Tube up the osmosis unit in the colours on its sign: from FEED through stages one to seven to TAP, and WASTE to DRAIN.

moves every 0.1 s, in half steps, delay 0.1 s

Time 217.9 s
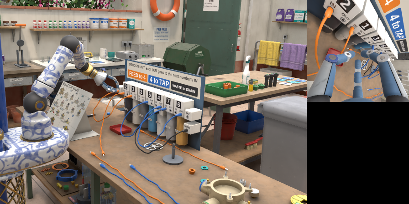C515 R444615752580560507538461416019t500483647i515508646m485509646e396540675

R520508391499556512500
R520514391501556510500
R520520391501556508500
R520524391501554508500
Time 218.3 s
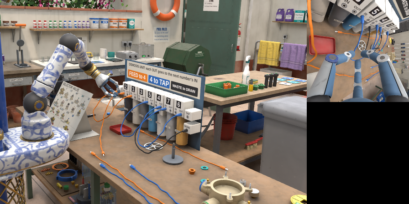C515 R448618728572566478505463407019t500483647i515508646m485509646e396538670

R518532393502554506500
R518536393502556504500
R516544395500556504500
R512550397500554504500
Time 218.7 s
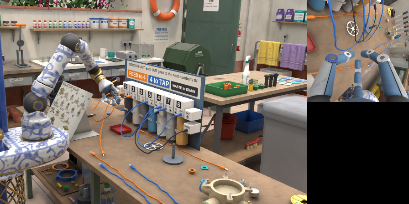C515 R451626705556569454471464411019t500483647i515508646m485509646e400539667

R505558400500552502500
R499564404500552500500e541522491
R493574411498550500500
R486582417498548498500
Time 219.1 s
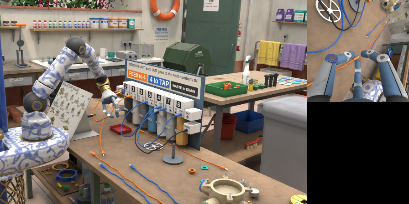C515 R451639684535569436440464428019t500483647i515508646m485509646e408543666

R475592426496544498500
R465600437494536498500
R459596455494522500500
R458584473496512500500
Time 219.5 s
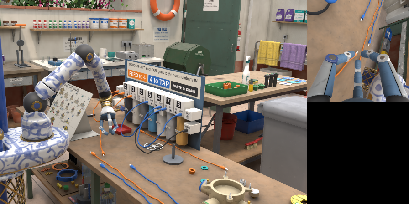C515 R444660670518566427424462448019t500483647i515508646m485509646e417553670

R467566484496504500500
R479548490
R488524497500500500500
hold
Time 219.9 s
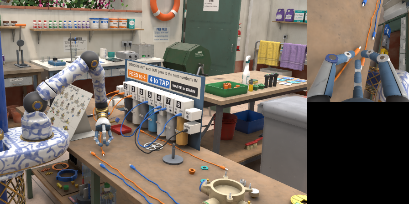C515 R439670668517564425422462450019t500483647i515508646m485509646e420560675

hold
hold
hold
R498514494
R495528488500498500500
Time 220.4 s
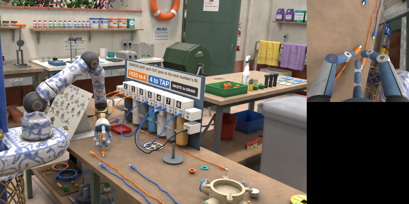C515 R438671667517564425422462450019t500483647i515508646m485509646e421560675

R495532488
R497528490
R499524492e514520501
R500520494t500503500i498499500m502499500
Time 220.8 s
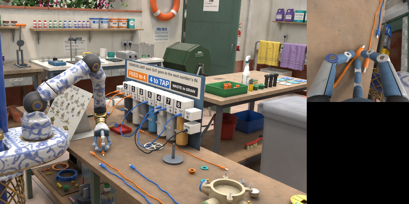C515 R438677665517564425423462449018t500483646i515508646m485509646e423564676

R500514498t500505500i496498500m504498500
R498514498i496498500
Rt500501502i495498500m501496501
Rt500501502i499500500m501496501
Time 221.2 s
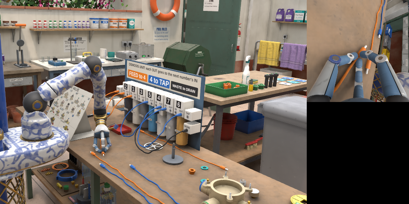C515 R438679665518564425423462449008t500492645i512507647m491509646e424565676

Rt500501502m501495501
Rt500502501m502495500
Rt500499500i497498498m500496499
R498506494t500502498i492495496m505493496
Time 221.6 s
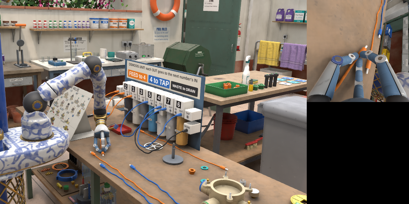C515 R438679665518564425423462449006t500494646i512507647m492509647e424565676

R501492490t500504498i491494496m506492496
R501474486
R503454482t500505498
R505440480m507493495
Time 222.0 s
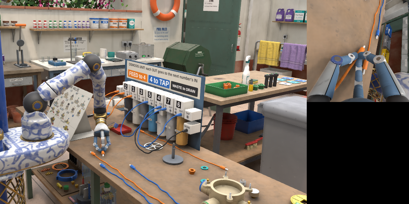C515 R438674663517564425423462449002t500492646i507504645m492508647e422560673

R506436478t500504498i497499498m506494496
R506440476t500503499i498499499m504494497
R503452480
R503466486
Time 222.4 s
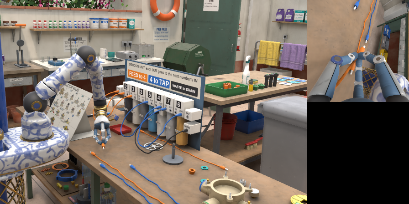C515 R439661658517564426423462449003t500492646i507504645m492508647e416550666

R502482494t500504498
R500494498m505494497
R500498498498500500500
hold
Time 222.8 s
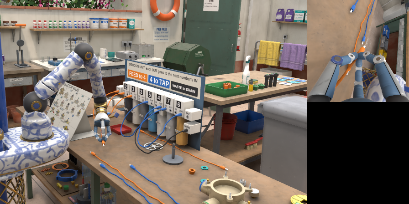C515 R439659657517564425423462449002t500492646i507504645m492508647e415549665

R500500500
hold
hold
R502482500500496500500
R506460502500490500500
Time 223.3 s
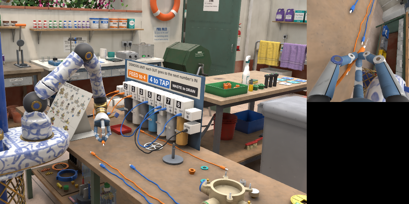C515 R440658658518564425423461449002t500492646i507504645m492508647e414548665

R509444515500482500500
R514434529498474500500
R519426547498464500500
R520422562498456498500
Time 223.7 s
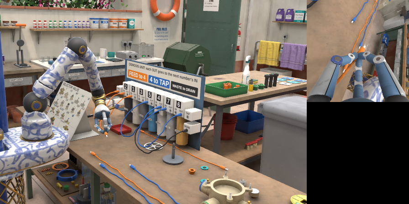C515 R443644664532563430434461435002t500492646i507504645m492508647e405539662

R521426572498452498500
R522432578496450498500t500505498i496498498m506494496
R522440584496448498500t500506497i495497497m507493495e465480489
R520446586498446498500i494497497m508492494
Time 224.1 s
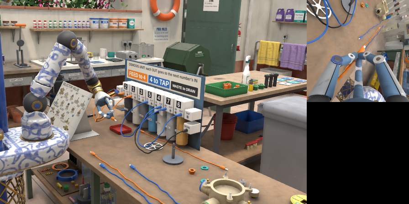C515 R448630681556562445461460417002t500492646i507504645m492508647e395533660

R518452586498446498500t500507496i493496496m509491493
R516458587498446496500t500508496i492496496m510491493
R515466591498444496500m511491493
R515472593500444496500
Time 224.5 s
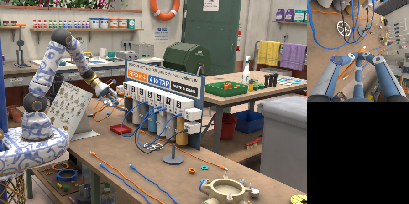C515 R452620700574560470496459409001t500493646i506504645m492508647e389531659

R513480593500444496500
R511484593500444496500
R509492595502444498500
R509500595502444498500t500509496
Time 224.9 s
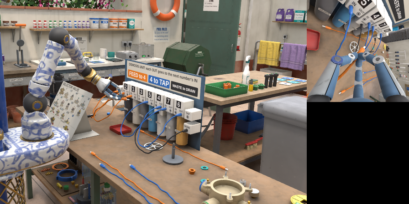C515 R455617721582558502531459414001t500493646i506504645m492508647e387530658

R507508595502444496500
R505516593502446496500
R501526588502448498500i492495495e541518509
R502532584502452498500e551524512
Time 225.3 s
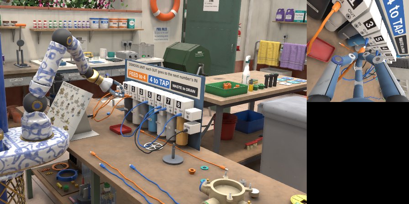C515 R455620742576556533560458432001t500493646i505504645m492508647e393533660

R505536573502460498500
R506538561502468500500
R511536545502478500500
R514530529502488500500
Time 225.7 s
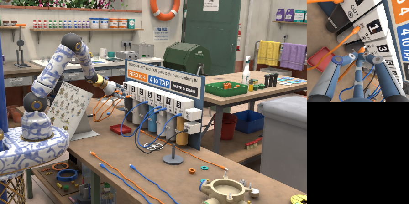C515 R456627756567555550574457448001t500493646i505504645m492508647e403539664

R509518515502494502500
Rt500507496i494496496m510491493
Rt500505498i497498499m506493496
Rt500504498i498498499m505494497
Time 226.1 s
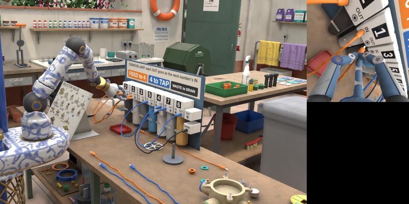C515 R457629758565555552575458449001t500493647i506504645m492508647e405541665

hold
hold
hold
hold
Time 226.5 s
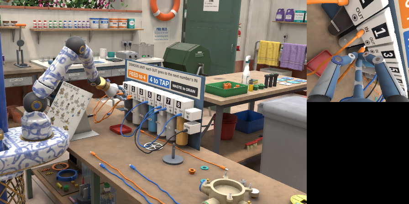C515 R457629758565555552576458449002t500492647i506504645m492508647e405541665

hold
hold
R510500505502496498500
R517500509502494496500
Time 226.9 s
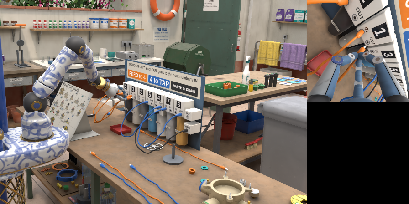C515 R458629758565554553576458450002t500492647i506504645m492508647e406541665

R519502509502494498500
R513500509
R511498509
R509498509
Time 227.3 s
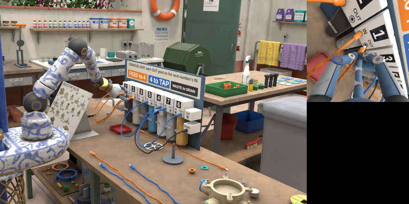C515 R461629760564553555577458452002t500492647i506504645m492508647e408543665

R509500509
R510498507
R512498507
R513498509
